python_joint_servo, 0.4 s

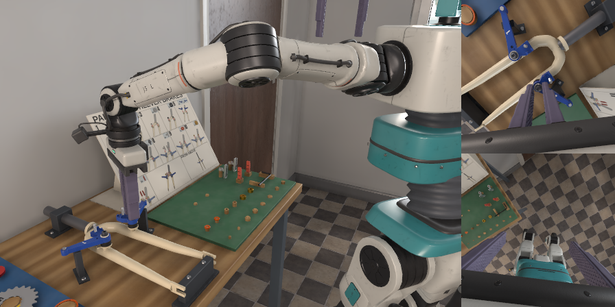R joints 150 -8 -115 61 -24 98 -120, 365 73 470, 0 0 -100, 0 -100 0, 128. L joints 63 113 -90 77 106 -69 65, 169 726 96, 0 0 -100, 97 23 0, 18. Torso joints 386. Base. Camera -550 754 513, 87 -32 -37, -34 -94 1
right.servo_j([2.615, -0.146, -2.000, 1.060, -0.421, 1.706, -2.098])
right.gripper.move(0.128)
left.servo_j([1.106, 1.969, -1.562, 1.350, 1.849, -1.201, 1.129])
left.gripper.move(0.018)
torso.move(0.386)
base.move(0.000, 0.000, 0.000)

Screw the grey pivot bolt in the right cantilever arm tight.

left.servo_j([1.105, 1.967, -1.561, 1.349, 1.849, -1.202, 1.131])
left.gripper.move(0.000)
